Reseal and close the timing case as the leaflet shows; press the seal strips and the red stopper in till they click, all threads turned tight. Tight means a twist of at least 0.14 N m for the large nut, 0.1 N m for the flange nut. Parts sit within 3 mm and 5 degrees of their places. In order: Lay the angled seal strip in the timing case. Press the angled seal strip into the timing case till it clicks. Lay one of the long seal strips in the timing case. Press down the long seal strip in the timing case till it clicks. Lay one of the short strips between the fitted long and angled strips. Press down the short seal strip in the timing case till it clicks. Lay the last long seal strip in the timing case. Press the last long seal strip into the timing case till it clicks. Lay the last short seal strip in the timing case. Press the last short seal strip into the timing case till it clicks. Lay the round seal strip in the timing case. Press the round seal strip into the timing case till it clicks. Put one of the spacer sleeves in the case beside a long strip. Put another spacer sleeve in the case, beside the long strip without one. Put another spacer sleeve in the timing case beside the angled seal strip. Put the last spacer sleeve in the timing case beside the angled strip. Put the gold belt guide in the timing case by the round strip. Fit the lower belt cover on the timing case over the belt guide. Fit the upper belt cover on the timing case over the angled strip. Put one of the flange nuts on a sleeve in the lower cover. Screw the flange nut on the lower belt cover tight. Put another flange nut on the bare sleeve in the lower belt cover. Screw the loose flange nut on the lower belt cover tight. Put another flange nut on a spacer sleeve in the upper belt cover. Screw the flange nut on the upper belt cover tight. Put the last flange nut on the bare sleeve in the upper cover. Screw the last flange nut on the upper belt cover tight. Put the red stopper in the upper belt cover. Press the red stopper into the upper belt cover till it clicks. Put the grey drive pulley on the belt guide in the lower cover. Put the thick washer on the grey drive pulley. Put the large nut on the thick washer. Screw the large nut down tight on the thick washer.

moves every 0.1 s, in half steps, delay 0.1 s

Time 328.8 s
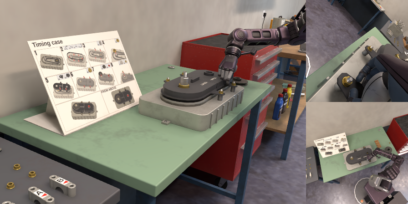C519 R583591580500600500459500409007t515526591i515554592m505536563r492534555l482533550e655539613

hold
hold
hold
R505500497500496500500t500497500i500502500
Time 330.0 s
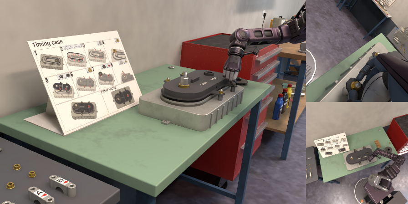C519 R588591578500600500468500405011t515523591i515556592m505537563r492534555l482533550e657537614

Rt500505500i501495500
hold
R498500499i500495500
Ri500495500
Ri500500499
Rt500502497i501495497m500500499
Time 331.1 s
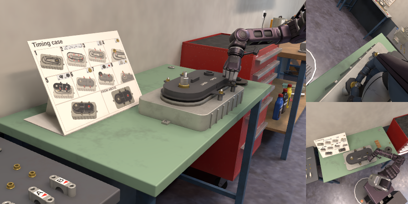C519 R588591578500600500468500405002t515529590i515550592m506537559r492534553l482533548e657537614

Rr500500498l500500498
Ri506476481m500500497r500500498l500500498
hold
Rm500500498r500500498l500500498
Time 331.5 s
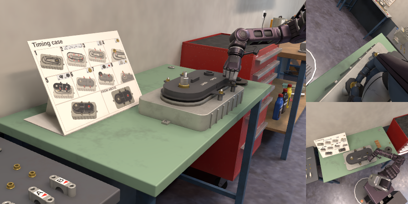C519 R588590578500600500468500405002t515529590i515550592m506537556r492534550l482534545e657537614

hold
Rm500501498r500501498l500501499
hold
R500502500500506500500
R500502500500518500500
R500502500500528500500i506476480r500501499l500501499
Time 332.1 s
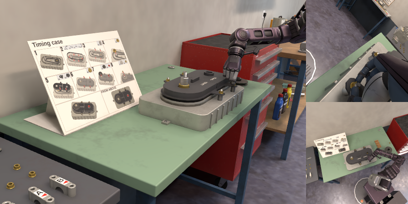C519 R588590578500600500466500406003t515529590i515550592m506538553r492535548l482535543e657537614

R500502500500532500500
R500502500500532500500
R499502502500532500500
R499502502500534500500
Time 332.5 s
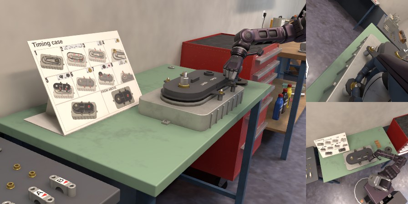C519 R588590578500600500448500414003t513529590i515550592m506538553r492536547l482535543e661536614

R499502502500534500500
R499502502500530500500
R496502502500522500500
R497500500500492500500
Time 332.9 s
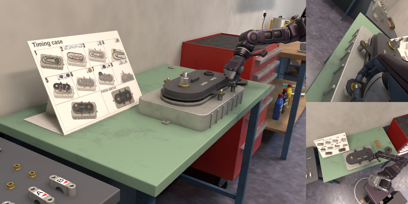C519 R589590578500600500433500426003t510529590i516550592m506538553r492536547l482535543e665535614

Rt509523484
hold
hold
hold
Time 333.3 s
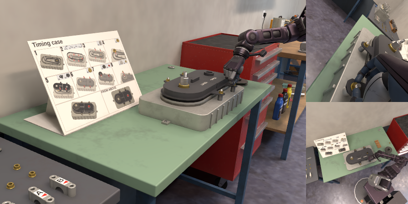C519 R589590578500600500437500422003t511529591i516550592m506538553r492536547l482535543e664535614

R497502500t505514492i503485490
Rt500501499i500498499
Rt500498500i500502500
R497498500t500496500i500504500
R498482499t501493500i500507499m500500502r500500501l500500501
R500468497t502494500i499506499m500499505r500500503l500499503
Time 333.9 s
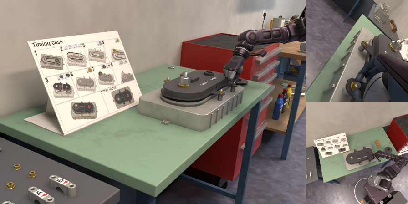C519 R588590579500600500437500423006t511527590i515552592m506538553r492536547l482535543e664535614

R500468497t502497500i499503499m500499506r500499503l501498505
R500480497t502500500i499500500m500499506r500498505l500499503
Ri500499500m500500504r500499503l501498503
Rm500500503r500500503l500499502
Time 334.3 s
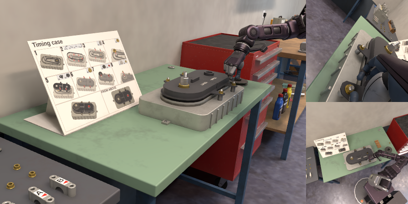C519 R589585578500600500437500423013t513522590i514557591m506536559r492535551l482534547e664532616

Rt501500500r500500502l501499502
hold
Rr500500502l500500501
Rt500500501i500501502m500500501
Rt500495507i500507509m499501510
Rt500483513i501520513m498511528
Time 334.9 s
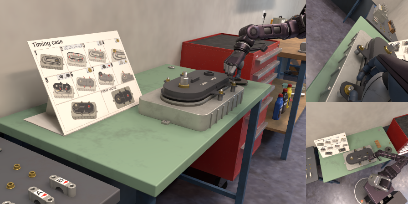C519 R588585579500600500437500423012t514522590i514557592m506536562r492534555l482532550e664532616

Rt501474512i503526510m499535539
Rt499475506i505520504m500547530
Rt498485500i505511499m502541513
Rt498493499i503505499
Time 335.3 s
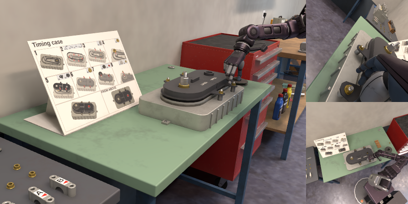C519 R588585578500600500437500423067t514497605i517585606m504567604r492534556l482533550e664532616

Rt499497499m501509499
hold
R500484500500504500500t500511501i500487501m500489500
R500456503500510500500t500511501i500485501
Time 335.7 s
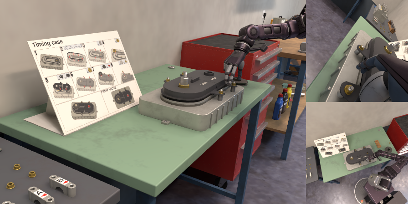C519 R588585578500600500437500423081t513490603i520589604m506590605r492534556l482533550e664532616

R502432523500516500500t500514500i500487500m500488500
R506422549500522500500t500511500i500491500m500488500e523408532
R510434579500526500500t500506500i500495500m500495500e532398527
R512464601500528500500t500505500i500497500m500495500e542432509
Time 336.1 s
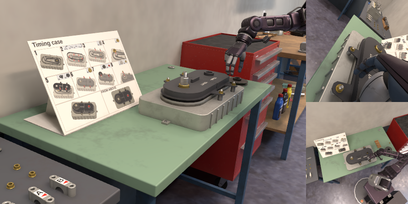C519 R589575583500600500430500429055t513505604i520572605m506574605r492534556l482533550e666522620

R513500612501528498500t500506500i500498500
R515526617501528498500t501516498i499493499m500493498r500500498l500501499
R515544614501528498500t500499500i500499500m500499500r500499500l500500501
R514558611500530500500t500495500i500502500l500500501
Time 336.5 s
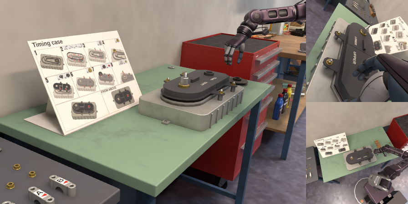C519 R591572603500600500418500443040t513515604i520567605m505568605r492534555l482533549e674515620

R514568605500530500500r500500501
R512574598503528500500
R510582591503528500500
R509586583503528500500
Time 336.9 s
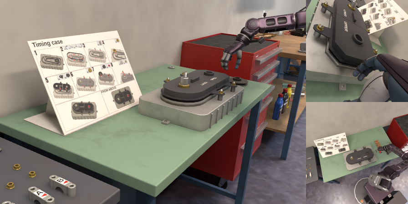C519 R594584623500600499409500459046t513510604i520568605m505569605r492534556l482533550e675522617

R507584563501524498500
R505572541501518498500
R500552518503512500500
R501528506
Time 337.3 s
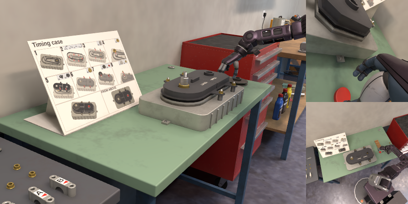C519 R596599636500600499404500474046t513510604i520569605m505569605r492534556l482533550e671531614

hold
R500500497500500500500
hold
hold
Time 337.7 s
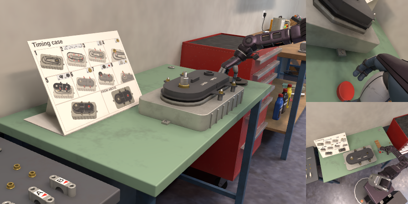C519 R596602637500600500403500476046t513510604i520569605m505569605r492534556l482533550e670534613

R497512497
R497526497
R497532497
R500526497
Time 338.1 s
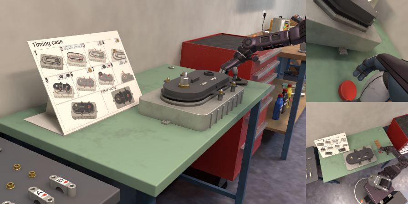C519 R596605637500600500403500476046t513510604i520569605m505569605r492534556l482533550e669535612

R500514497
R500506497
hold
hold
Rt500506500i500495500m500495500
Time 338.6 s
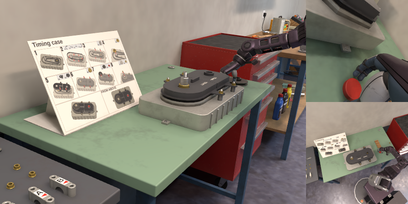C519 R596608637500600500403500476046t513510604i520569605m505569605r492534556l482533550e668538611

R498500499
Ri500495500m500495500
Rt500504500i500495500m500495500
R500500497t500504500i500495500m500495500
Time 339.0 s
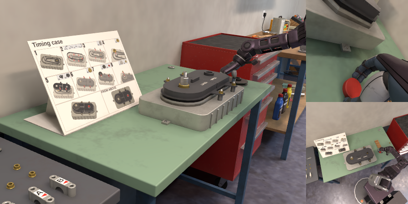C519 R596608637500600500403500476035t513515604i520563605m505563605r492534556l482533550e668538611

Ri500495500m500495500
Rt500501500i500499500m500499500
Rt500509498i500497499m500496498r500500499l501500499
Rt501517496i499493498m500493497r500500497l501500498
Rt502521495i499491498m499490497
Ri499491498m499490497r500500497l501500498
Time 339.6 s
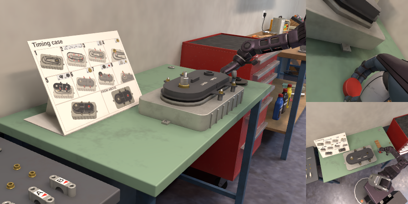C519 R596608637500600500403500476029t513518604i520560605m506560605r492534554l483533549e668538611

R500486497500502500500t502520495i499489498m500489497l500500498
R498462496500506500500r500500498l500500498
R492434488500512500500r500500498l500500498e528446523
R482414475500518500500
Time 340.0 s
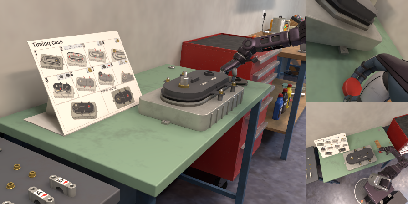C519 R596604637500600500402500479029t513518604i520559605m506559605r492534551l482533547e669536612

R471406457500522500500r499500498l500500498
R459408443500522500500
R453418432499522502500
R448428425499524502500r500501498l500501499e494488508
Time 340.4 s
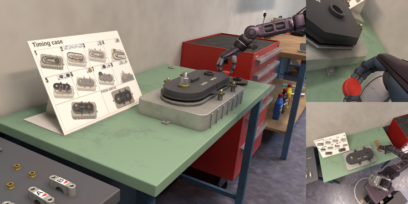C519 R590588629500600501400500492029t513518604i520559605m506559605r491534549l482533545e673522617

R446438421497526500500e483520499
R441444417498526499500e470540496
R438452415498524499500e452556492
R436462411500524500500
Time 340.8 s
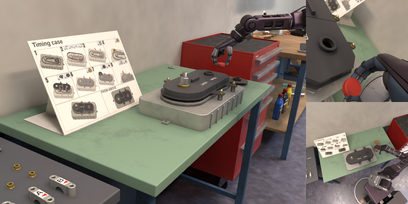C519 R580576615501600500400501507029t513518604i520559605m506559605r492534548l482534544e670523618

R438476412499524502500
R438490412499522502500r500501499l500501499e418566476
R448508428499520502500e426540485
R464524449500516500500e448518493
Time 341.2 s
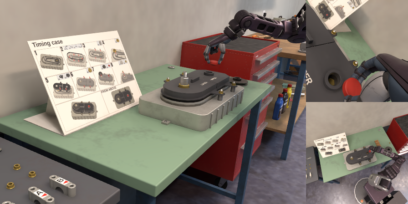C519 R569572599500600500402500522029t513518604i520559605m506559605r492535547l482535543e657537614

R482528475500510500500e475508495
R496518489e491504495
R500506497
hold
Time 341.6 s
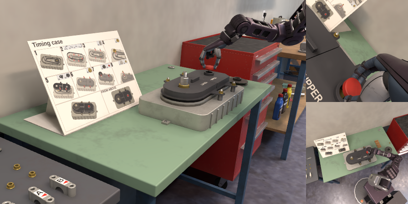C519 R565576594500600500404500528029t513518604i520559605m506559605r492535547l482535543e650540613

hold
R500500497
R501504498
R501508498
R500512500
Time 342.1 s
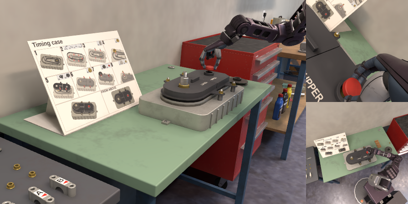C519 R565577594500600500404500528029t513518604i520559605m506559605r492535547l482535543e650540613

R498512499
R498512499
R500512497
hold
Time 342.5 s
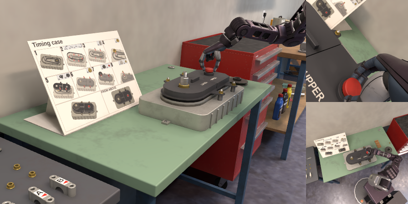C519 R565579594500600500404500528029t513518604i520559605m506559605r492535547l482535543e651541612

hold
hold
R500504500t500511498i499495499m500495499
R501502498t500501500i500500501m500499500
R500492497t500498500i500502500m500502500
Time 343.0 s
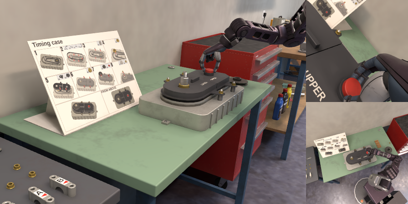C519 R565580594500600500404500528029t514517605i520559605m506559605r492535547l482535543e651541612

R500478497t500496500i500504500m500505500
R498470499t499493499i500508499m500508499r500500501l500500501e494482513
R500470497t499494500m500507500r500499503l501498502e493476518
Rt499497500i500504500r500499506l501498504
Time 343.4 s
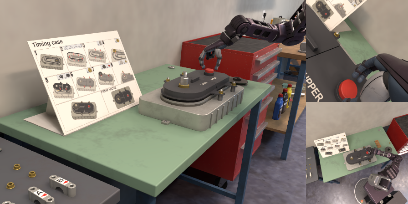C519 R565576594500600500404500528042t513512604i520566605m506566605r492535547l481535543e650540613

Rm499501500r500499505l500499503
R500498497t500501500i500499500
Rt500501500r500500502l500500503
Rr500500502
hold
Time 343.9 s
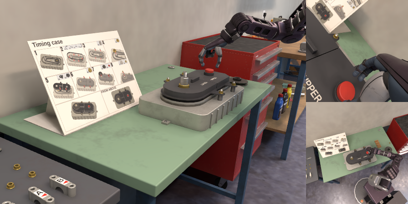C519 R565574594500600500404500528045t513511604i520567605m505568605r492534553l482533548e650538614

Rt500505500i500495500m500495500r500500502l500500501
hold
Rt500505500i500495500m500495500
Rt500504500i500495500m500495500
Rt500504500i500495500m500495500
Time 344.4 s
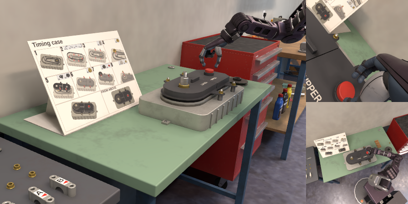C519 R565574594500600500404500528035t513515605i520563605m505563605r492534556l482533550e650538614

Rt500504500i500495500m500495500
Rt500504500i500495500m500495500
Rt500504500i500495500m500495500
Rt499505500i500495500m500495500
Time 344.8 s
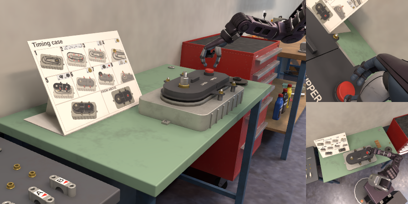C519 R565574594500600500404500528024t513520605i520556605m505557605r492534556l482533550e650538614

Rt499505500i500495500m500495500
Rt500505500i499494500m500495500
Rt500505500i499494500m500495500
Rt500505500i500494500m500495500
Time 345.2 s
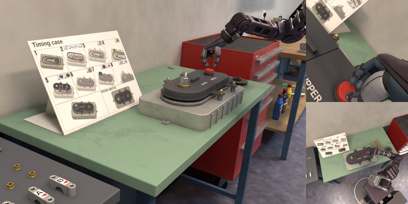C519 R565574594500600500404500528012t512526605i520550606m505550605r492534556l482533550e650538614

Rt500505500i500494500m500495500
Rt500505500m500495500
Rt500505500m500496500
Rt500505500
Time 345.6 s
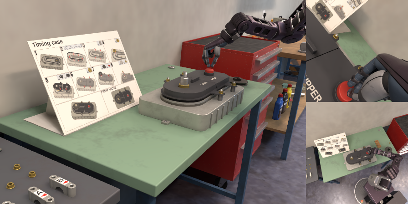C519 R565574594500600500404500528000t513532605i520543606m505544605r492534556l482533550e650538614

R498504499t500506498i499497499m500497499r500500499
R500508500t501510496i499494498m500495497r500500498l501500499
R501512498i499495498r500500497l501500498
R501512498t500504499i499498499m500498499
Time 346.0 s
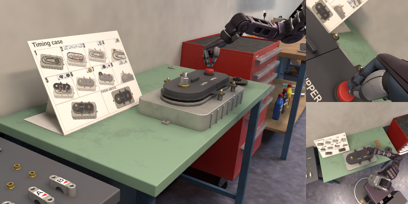C519 R565575594500600500404500528000t513535604i520542605m505542605r492534555l482533549e650538614

R500512497r500500498l500500498
R500512497r500500498l500500498
R500514497t501507498i500499500m500497499r500501499l500501499
R500518497501500498500t502512495i499496498m499495497r500501499
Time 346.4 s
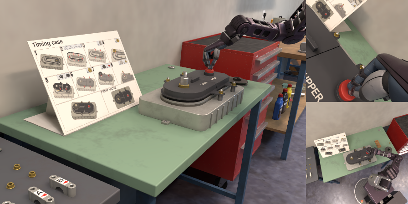C519 R565577594500600500404500528000t512534605i519540605m505541605r492534552l482533547e650539614

R498522499t502515494i499494497m499493496r500501499l500501499
R498524499t503519491i498492496m499492495r500501498
R497528500t503520491i497492496m499491495l500500498
R496532499r499500498l500500498
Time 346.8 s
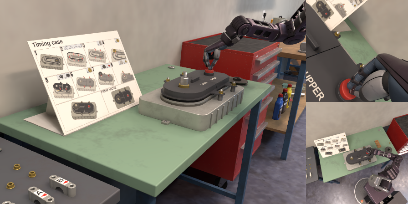C519 R566577594499600501404499528000t512537604i520539604m505541605r492535550l482534546e650539614

R493504502r499500498
R493504499i498491496l500501499
Rr500501498l500501499
hold
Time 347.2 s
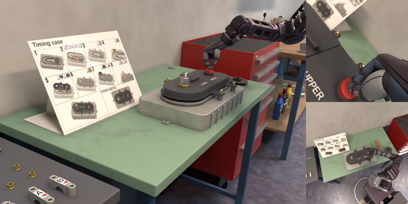C519 R565577594500600500404500528000t513537604i519541605m507540604r491535548l482535544e650539614

R501504496i497492496
Rt502517492m498493496
hold
Rt502518491m498492495e506516487
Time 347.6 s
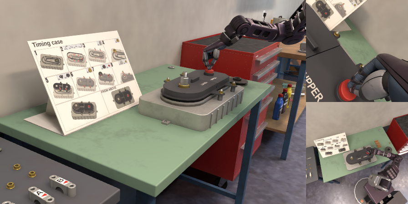C519 R565577594500600500404500528000t513538603i520540605m507540604r491536547l482535543e650539614

Re509538471
Rt502517492e507554457
Re505560450
Rm502494497e504552451
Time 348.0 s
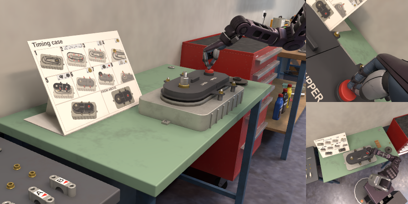C519 R565577594500600500404500528000t512541602i520540604m502538603r491536547l482535543e651544609

hold
hold
hold
R514492514e516480518
